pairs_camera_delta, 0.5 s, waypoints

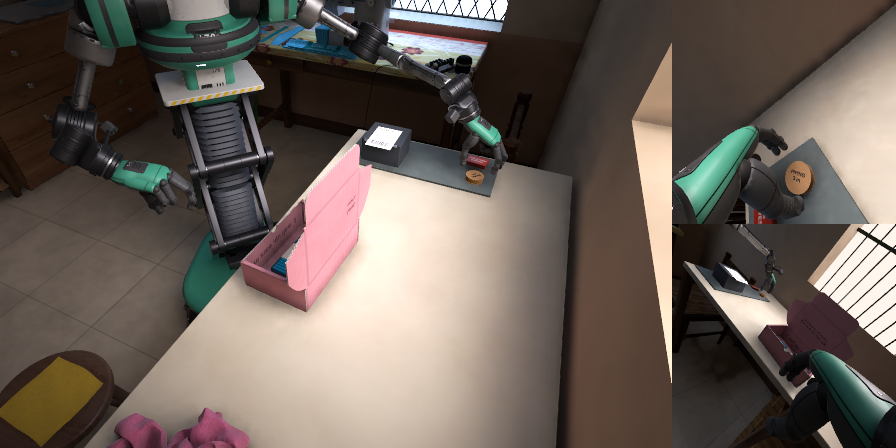R -355 -41 909, 25 71 65, 97 -19 -17, 60, tips 15 9 125, 24 84 126, 6 85 126, -10 41 67, -22 40 60. L 396 -163 1147, 0 75 67, -91 -27 31, 68, tips 15 -5 124, 23 -89 125, 6 -89 125, -10 -40 66, -22 -39 59. Base. Camera 697, 0 -75 -66

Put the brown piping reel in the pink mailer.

R: position x=+0 y=+0 z=+0 grip=+1 thumb thumb_x=+0 thumb_y=+0 thumb_z=+0 index index_x=+0 index_y=+0 index_z=+0 middle middle_x=+0 middle_y=+0 middle_z=+0 ring ring_x=+0 ring_y=+0 ring_z=+1 little little_x=+0 little_y=+0 little_z=+0 | L: position x=+1 y=+30 z=+32 grip=+1 thumb thumb_x=+0 thumb_y=+0 thumb_z=+0 index index_x=+0 index_y=+0 index_z=+0 middle middle_x=+0 middle_y=+0 middle_z=+0 ring ring_x=+0 ring_y=+0 ring_z=+0 little little_x=+1 little_y=+0 little_z=-1 | base forward=+0 left=+0 turn_left=+0.0
